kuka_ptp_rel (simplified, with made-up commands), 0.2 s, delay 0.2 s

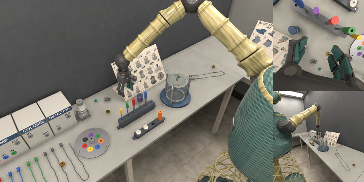R joints 126 22 24 92 -45 -49 55, 813 -224 200, -2 0 -100, 40 92 -1, 70. Torso joints 723. Base. Camera 408 684 1112, 25 -69 -68, -95 -31 -3

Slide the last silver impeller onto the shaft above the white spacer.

PTP_REL {A1 -4.98, A2 -0.48, A3 1.35, A4 -7.52, A5 0.63, A6 -1.74, A7 -3.46}
SET_torso({t1 1.0})
